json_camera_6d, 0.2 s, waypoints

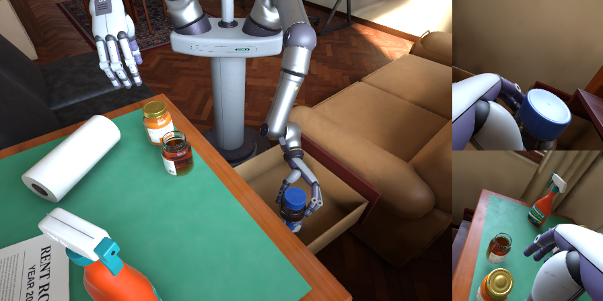R -210 -191 618, 15 69 71, 12 70 -70, 88, tips 17 2 138, 27 105 139, 5 108 138, -17 109 134. L 207 168 819, -43 89 -14, -84 -35 41, 72, tips 17 -4 137, 26 -91 138, 5 -94 138, -15 -89 134. Camera 1255, -3 -71 -70
{"right": {"position": [-0.210, -0.191, 0.618], "rotation": [0.982, -0.189, -0.027, 0.116, 0.700, -0.705], "gripper": 0.088, "thumb": [0.017, 0.002, 0.138], "index": [0.027, 0.105, 0.139], "middle": [0.005, 0.108, 0.138], "ring": [-0.017, 0.109, 0.134]}, "left": {"position": [0.207, 0.168, 0.819], "rotation": [-0.318, -0.292, -0.902, -0.843, -0.347, 0.410], "gripper": 0.072, "thumb": [0.017, -0.004, 0.137], "index": [0.026, -0.091, 0.138], "middle": [0.005, -0.094, 0.138], "ring": [-0.015, -0.089, 0.134]}}

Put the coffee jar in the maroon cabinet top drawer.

{"right": {"position": [-0.198, -0.165, 0.621], "rotation": [0.972, -0.233, -0.039, 0.136, 0.688, -0.713], "gripper": 0.098, "thumb": [0.017, -0.006, 0.136], "index": [0.028, 0.109, 0.138], "middle": [0.005, 0.109, 0.138], "ring": [-0.017, 0.109, 0.134]}, "left": {"position": [0.207, 0.179, 0.830], "rotation": [-0.318, -0.292, -0.902, -0.843, -0.349, 0.410], "gripper": 0.057, "thumb": [0.022, -0.044, 0.131], "index": [0.024, -0.068, 0.134], "middle": [0.005, -0.081, 0.136], "ring": [-0.015, -0.084, 0.133]}}
